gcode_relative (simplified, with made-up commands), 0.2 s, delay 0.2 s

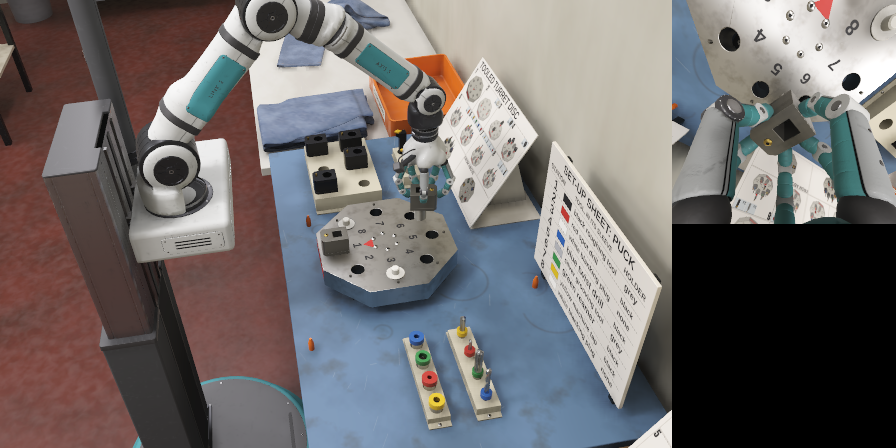R 611 83 185, 0 0 -100, 23 97 0, 42, tips 0 -33 146, 36 -11 146, 14 23 145, -14 23 145, -37 -12 145. Base. Camera 278 -1207 1192, 7 77 -64, 99 -14 -6

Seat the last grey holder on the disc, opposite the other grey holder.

G91 G1 X4.9 Y-10.6 Z-8.5 A0.0 B0.0 C1.9 S27.0
M100 (middle) 1.1 -0.6 0.0
M100 (little) 0.1 1.0 -0.5
